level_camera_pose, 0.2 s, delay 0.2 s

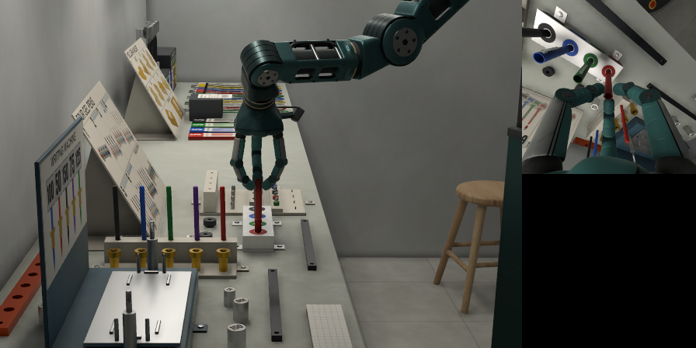R -1 428 1592, 0 100 -1, 8 -1 -100, 17, tips 0 -17 153, 14 8 153, -15 9 153. Base. Camera 564, 0 25 97, 100 -1 0
R500607648500600499508499400017t500500500i500500500m500500500 B500500500

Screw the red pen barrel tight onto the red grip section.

R500607648500600500587500451022t500498500i503501500m498501500
